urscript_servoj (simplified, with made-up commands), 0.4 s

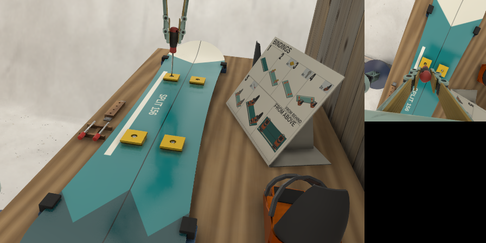R joints 51 33 90 0 57 -64, 538 -632 180, 1 0 -100, 22 -97 1, 32. Torso joints 20. Base. Camera -765 -834 483, 88 10 -46, 14 -99 7
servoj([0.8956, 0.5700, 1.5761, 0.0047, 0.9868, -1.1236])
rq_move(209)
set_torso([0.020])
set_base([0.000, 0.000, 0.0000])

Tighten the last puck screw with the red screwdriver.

servoj([0.8930, 0.5664, 1.5900, 0.0053, 0.9704, -0.4505])
rq_move(221)
set_base([0.000, 0.000, -0.0001])
